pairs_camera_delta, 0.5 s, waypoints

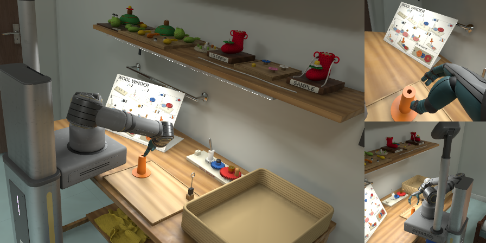R -137 121 1386, -53 69 49, 33 -36 87, 46, tips 13 10 104, 20 69 105, 5 69 105. Base. Camera 811, 10 -91 -41

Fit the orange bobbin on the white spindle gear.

position x=-24 y=+34 z=+25 rotation rx=-0.4 ry=+0.0 rz=-0.1 grip=-1 thumb thumb_x=+0 thumb_y=+0 thumb_z=+1 index index_x=+0 index_y=+0 index_z=+0 middle middle_x=+0 middle_y=+0 middle_z=+0 | base forward=+0 left=+0 turn_left=+0.0
